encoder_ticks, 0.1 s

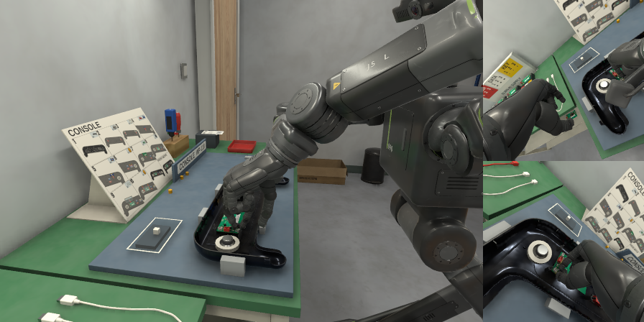R joints 87 -2 -94 89 -133 85 -90, 469 134 45, 0 0 -100, 100 7 0, 0, tips 15 37 124, 16 56 126, 6 44 72, -10 40 65, -22 39 58. L joints -9 131 6 128 79 -35 65, 420 310 166, 0 0 -100, -100 0 0, 25, tips 15 -19 125, 15 -74 126, 7 -44 74, -10 -40 66, -21 -39 60. Torso joints 274. Base. Camera 354 758 428, 16 -93 -32, -98 -17 1
3037,2028,976,3059,533,3012,1024,0,15,37,124,16,56,126,6,44,72,-10,40,65,-22,39,58,1940,3533,2112,3509,2943,1652,2788,25,15,-19,125,15,-74,126,7,-44,74,-10,-40,66,-21,-39,60,274,0,0,2048

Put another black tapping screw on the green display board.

3036,2029,974,3059,531,3010,1025,0,15,38,124,16,54,125,6,44,72,-10,40,65,-21,39,59,1940,3533,2112,3509,2943,1652,2788,25,15,-20,125,15,-75,126,7,-43,74,-10,-40,65,-21,-39,60,274,0,0,2048
